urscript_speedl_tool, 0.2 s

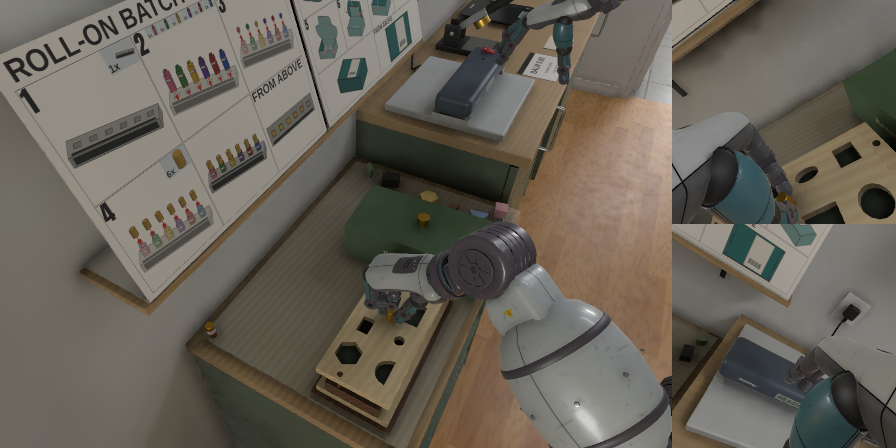R 426 499 989, -3 100 2, -78 -4 63, 119, tips 21 -14 152, 30 130 154, 6 130 155. L 78 662 458, -5 100 2, 91 5 -42, 0, tips 22 -43 153, 25 -71 155, 9 -56 79. Camera 783, -1 70 71, 100 2 0

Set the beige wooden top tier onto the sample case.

speedl(in_tool([0.000, 0.000, 0.000, 0.00, 0.00, 0.00]), a=5) # right
rq_move(0) # right
set_thumb([0.000, 0.000, 0.000]) # right
set_index([0.000, 0.000, 0.000]) # right
set_middle([0.000, 0.000, 0.000]) # right
speedl(in_tool([0.001, -0.002, 0.004, 0.00, 0.00, 0.00]), a=5) # left
rq_move(254) # left
set_thumb([0.000, 0.000, 0.000]) # left
set_index([0.000, 0.000, 0.000]) # left
set_middle([0.000, 0.000, 0.000]) # left
